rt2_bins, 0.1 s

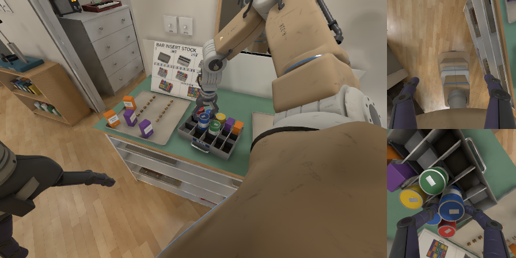R 371 -500 107, 12 -8 -99, 52 86 -1, 47, tips 0 -32 146, 0 31 146. L 283 24 310, 0 0 -100, 0 -100 0, 126, tips 0 75 146, 0 -74 147. Base. Head -50 48. Camera 72 -63 609, 43 -51 -75, -77 -64 0

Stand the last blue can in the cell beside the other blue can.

0 128 128 124 128 128 128 190 128 128 128 128 128 128 128 128 128 128 128 128 0 128 128 128 128 128 128 128 128 128 128 128
